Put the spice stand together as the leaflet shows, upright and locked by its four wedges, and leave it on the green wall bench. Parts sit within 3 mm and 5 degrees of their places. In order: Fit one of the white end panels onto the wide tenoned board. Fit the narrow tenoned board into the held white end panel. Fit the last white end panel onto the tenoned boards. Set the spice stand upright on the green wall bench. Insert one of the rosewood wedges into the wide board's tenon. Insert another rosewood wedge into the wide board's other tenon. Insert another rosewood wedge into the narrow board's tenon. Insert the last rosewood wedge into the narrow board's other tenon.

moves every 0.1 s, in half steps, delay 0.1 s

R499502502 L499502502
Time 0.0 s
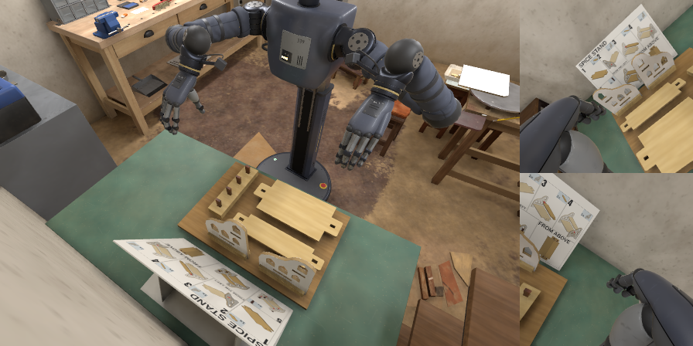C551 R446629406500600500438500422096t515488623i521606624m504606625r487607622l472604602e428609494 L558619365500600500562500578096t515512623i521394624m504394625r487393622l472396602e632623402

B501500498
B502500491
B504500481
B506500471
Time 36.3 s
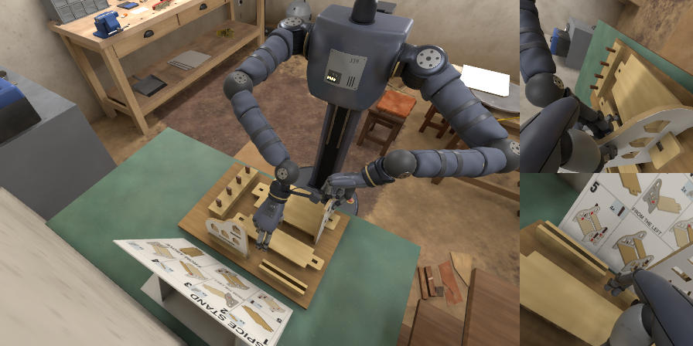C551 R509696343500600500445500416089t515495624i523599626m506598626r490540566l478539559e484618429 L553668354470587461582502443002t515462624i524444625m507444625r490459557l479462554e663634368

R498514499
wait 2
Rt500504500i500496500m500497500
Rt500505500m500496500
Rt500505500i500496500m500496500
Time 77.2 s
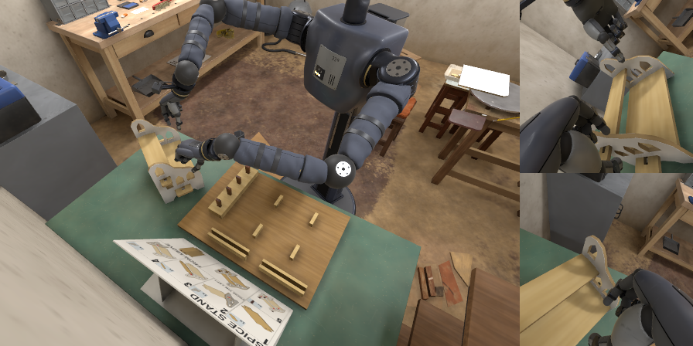C551 R422658435499596471420516558025t515518625i515572626m506543574r491540566l479539560e457590509 L441665392459591499576534445019t515478625i515431626m506456575r490460566l478462559e552643361

R543506453481468499500t500502499i500494499e500498532 L518514488527478498500t502485495i503521494m500500497r500499498l501499499
R543506455481468499500t501515496i502482495m500500498r500500498l500501498e500498530 L518514488527478498500t500497499i500504499m501500500r500499500l501500500
R543506455482466501500t500501499i500497499m500501500r500500501l500501500 L520516489527476498500t501487497i501509497m500500499r500500498l500500499
R543506453482466501500t500511498i501491497m500500499r500500499l500500499 L520516489525476497500t499505502i498490503m500500501r500501501l500500501
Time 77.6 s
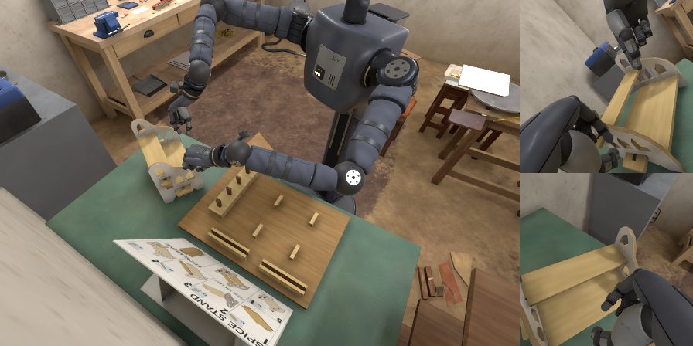C551 R433659425508591460408522533009t516527623i516560624m506543573r491540565l479539559e457591512 L446667391459591511584542466001t516466622i517445622m506456573r490459565l479461558e560648359

R543506453481468499500t499496502i498510502m500500501r500500501l500500501 L518514488525476497500m500500501
R540506456481470499500i499508502 L517514490524478499500r500500501
R536506461485472500500m500500501e499500517 L517514490522480498500t500503501
R528504470489478500500 L512512492518486499500
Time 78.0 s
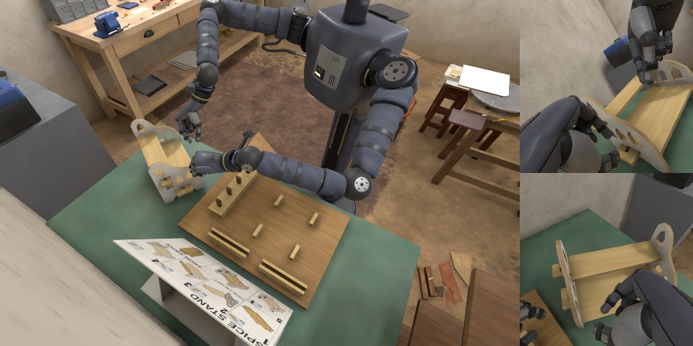C551 R443659415518585451403525507008t515530624i515562625m506544574r491540565l478539559e456594514 L451669389457588520589545490009t515470624i515436625m506456574r490460566l479461559e567655359

R518504477492484499500 L507510494512490498500i500499500
R507504488
hold
L496504498500500500500
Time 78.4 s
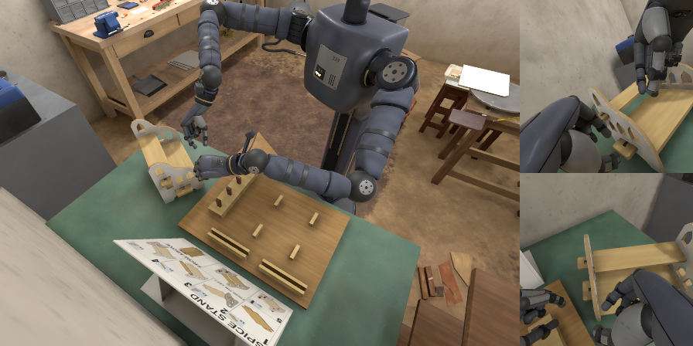C551 R448659411524582448403525494011t515528624i515565625m506544574r491540566l478539559e456595514 L453670388456586525589545502011t515472624i515435625m507456574r490460566l479461559e570658360

hold
R496504498500500500500
R497504497e498520516
Re494548524
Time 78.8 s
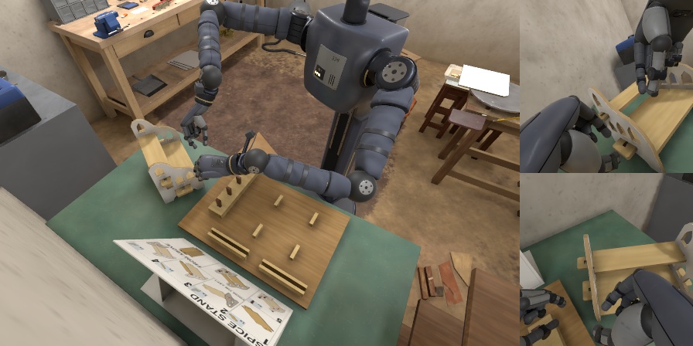C551 R448659411524582448403525494011t515528624i515565625m506544574r491540566l478539559e456595514 L453670389456586525589545502011t515471624i515435625m507456574r490460566l479461559e570658360

Re495558522
Re497558523
Re501560518 L496504498
Re503560514
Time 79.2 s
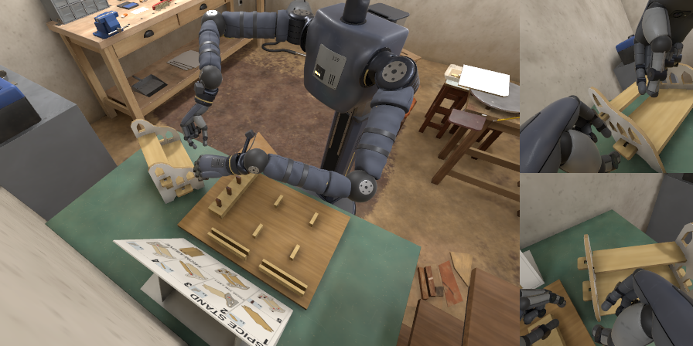C551 R448659411525582448403525494011t515528624i515565625m506544574r491540566l478539559e455608516 L453670388456586525589545502011t515471624i515435625m507456574r490460566l479461559e570658360

Re505560513
Re508562512
Re510560506
Re513560501
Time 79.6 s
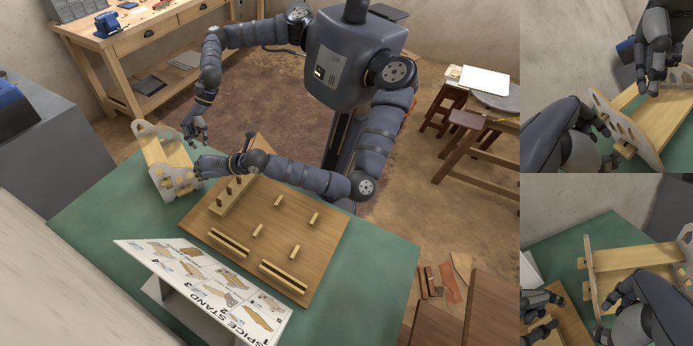C551 R448659411525582448403525494011t515528624i515565625m506544574r491540566l478539559e456622516 L453670388456586525589545502011t515471624i515435625m507456574r490460566l479461559e570658360

Re515560500
Re519562497
Re522562494
hold
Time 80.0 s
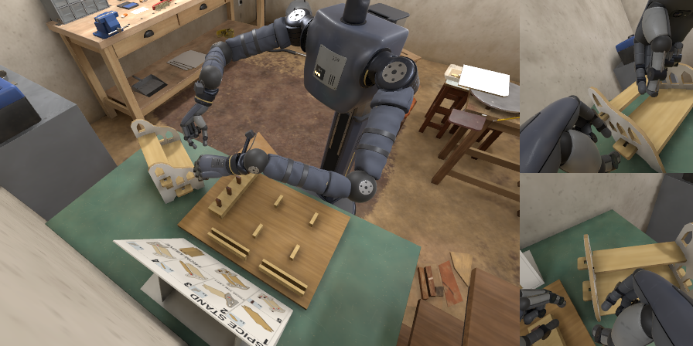C551 R448659411525582448403525493011t515528624i515565625m506544574r491540566l478539559e459636514 L453670388456586525589545502011t515471624i515435625m507456574r490460566l479461559e570658360

hold
hold
hold
R502508501497494501500 L502506496504496500500
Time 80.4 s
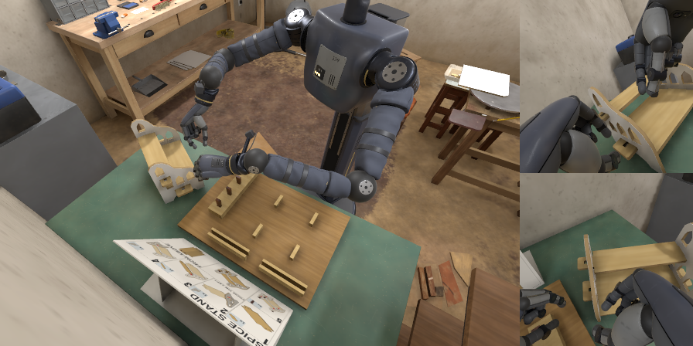C551 R448659411524582448403525494011t515528624i515565625m506544574r491540566l478539559e461640513 L453670389456586525589545502011t515471624i515435625m507456574r490460566l479461559e570658360

R508514501494488500500 L507508494511492500500
R516522502489480500500 L512512492518486499500
R523524503485474500500 L516514492523480497500
R527530507483470499500 L519514491525476497500
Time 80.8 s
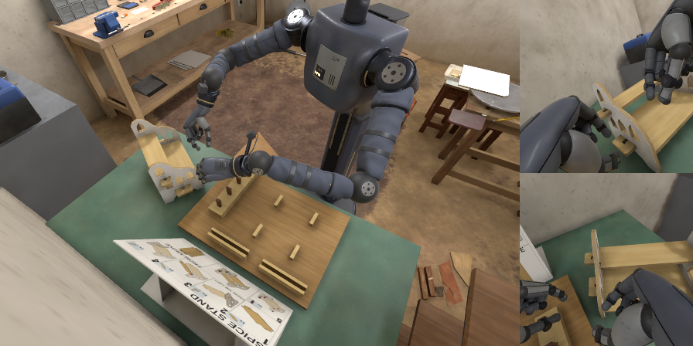C551 R451662411530579446405523481011t515528624i515565625m506544574r491540566l478539559e462642517 L456671388454584529589544513011t515471624i515435625m507456574r490460566l479461559e573661361

R528530505480466500500 L522516490527474498500
R528532505480466500500 L524518490529474499500
R528532505481466499500 L524516490529474499500
R528532505481466499500 L522516490528476496500
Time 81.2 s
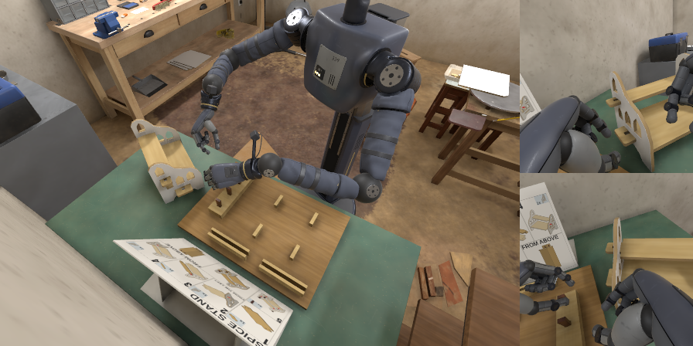C551 R459668413543571445412519456011t515528624i515565625m506544574r491540566l478539559e465647527 L461674386449578537584537539011t515471624i515435625m507456574r490460566l479461559e580669366

R528534505483466499500 L522518490528476496500
R528534505483468499500 L522518490529474499500
R527532503480468500500 L524516490529474499500e539532536
R527532503480466500500 L524516490527476498500
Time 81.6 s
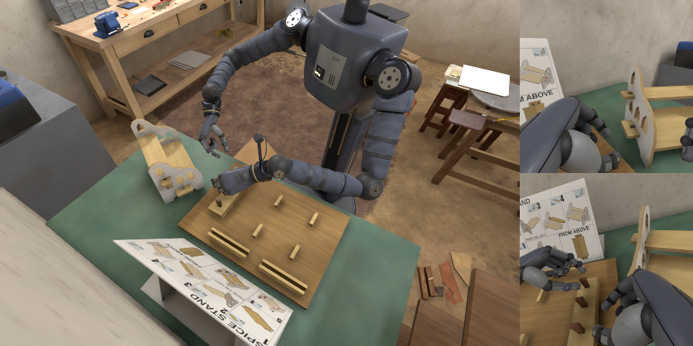C551 R466674414557564448426511433011t515528624i515565625m506544574r491540566l478539559e468650533 L466676384442570542575525561011t515471624i515435625m507456574r490460566l479461559e586676373

R528534505482468501500 L524518490528476496500
R534544506485472500500 L523518492528474496500
R541554506489478500500 L524518490527474498500
R536550506494488500500 L531532489522480498500
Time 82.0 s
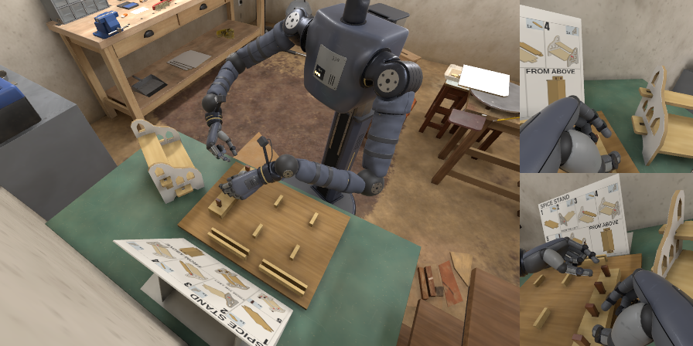C551 R474681415568558455443502418011t515528624i515565625m506544574r491540566l478539559e472655534 L472679383435562544562509578011t515471624i515435625m507456574r490460566l479461559e591682381

R526540504 L538544488518484499500
R513524501 L535546489
L525538491503498499500
L511522494
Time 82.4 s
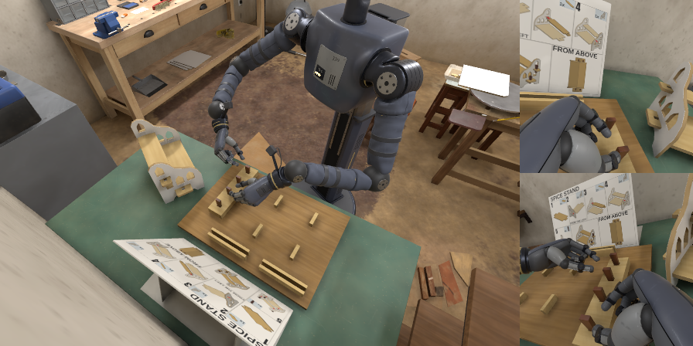C551 R480687417569557456446500416011t515528624i515565625m506544574r491540566l478539559e475659535 L479686380431557544554501584011t515471624i515435625m507456574r490460566l479461559e599685388

hold
L496504498500500500500
L498504499
L498504499
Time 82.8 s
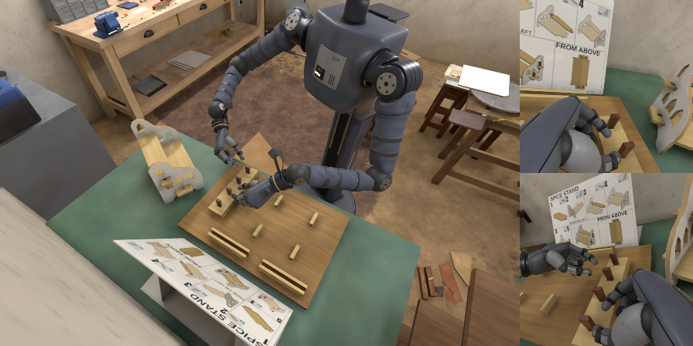C551 R479687417569557456446500416011t515528624i515565625m506544574r491540566l478539559e475659535 L480688380431557544554500584011t515471624i515435625m507456574r490460566l479461559e602685388

hold
hold
R497506501 L498506499
hold
L498504499
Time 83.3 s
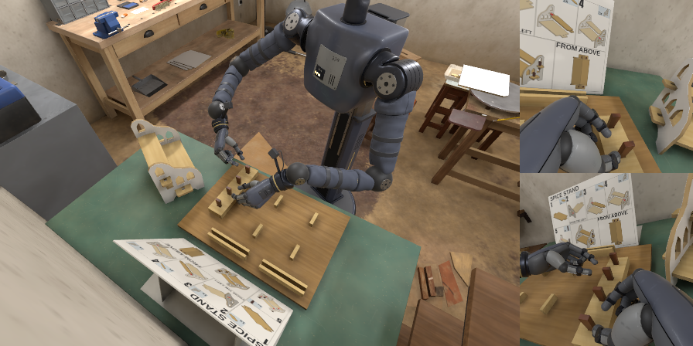C551 R480688417569557456446500416011t515528624i515565625m506544574r491540566l478539559e475659535 L481688380431557544554500584011t515471624i515435625m507456574r490460566l479461559e602685389

hold
hold
R506512492 L489512506
R514520486 L479520513
R522526483499502502500 L472526516500498500500
